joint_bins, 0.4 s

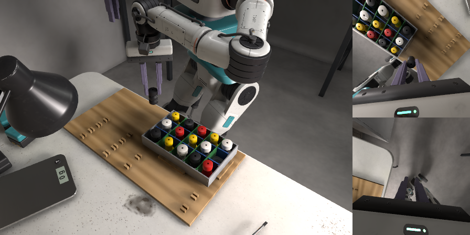R joints 88 69 -70 133 -78 103 -58, 319 -269 210, 0 0 -100, -84 -54 0, 24. L joints 83 50 -81 125 89 -95 -40, 364 183 141, 0 0 -100, 91 -41 1, 30. Torso joints 308. Base. Camera 637 828 669, -36 -64 -68, -87 49 -1

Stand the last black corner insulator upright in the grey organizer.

128 128 128 128 128 128 128 47 119 206 138 149 132 133 72 3 128 128 128 128
